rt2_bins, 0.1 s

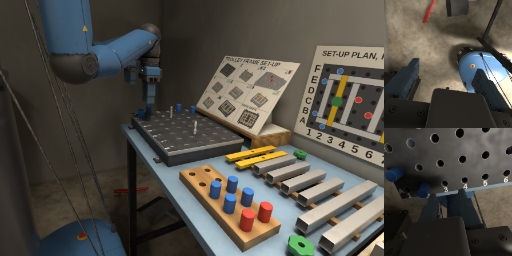R 343 -34 145, 0 1 -100, -5 -100 -1, 36. L 433 465 131, 0 0 -100, 0 -100 0, 94. Base. Camera 35 -772 331, 54 77 -34, 83 -55 9

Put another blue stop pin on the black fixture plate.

0 129 106 128 128 128 128 158 128 128 128 128 128 128 0 128 128 128
